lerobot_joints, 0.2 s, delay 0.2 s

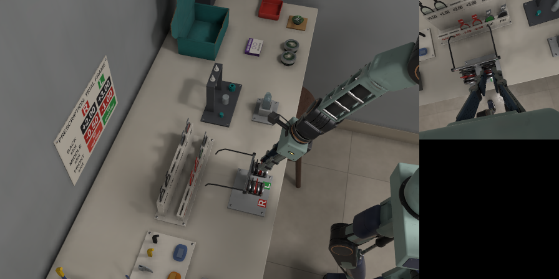R joints -5 22 -24 137 94 13 78, 451 -101 136, 40 -3 -92, -9 -100 0, 17. Torso joints 401. Camera 489 653 1247, 10 -59 -80, -98 -18 0
{"j1.pos": -5.3, "j2.pos": 21.5, "j3.pos": -23.8, "j4.pos": 137.4, "j5.pos": 94.5, "j6.pos": 12.7, "j7.pos": 78.2, "grip.pos": 12, "t1.pos": 400.7}

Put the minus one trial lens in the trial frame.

{"j1.pos": -5.5, "j2.pos": 22.6, "j3.pos": -24.0, "j4.pos": 137.3, "j5.pos": 98.6, "j6.pos": 13.2, "j7.pos": 74.2, "grip.pos": 8, "t1.pos": 400.7}
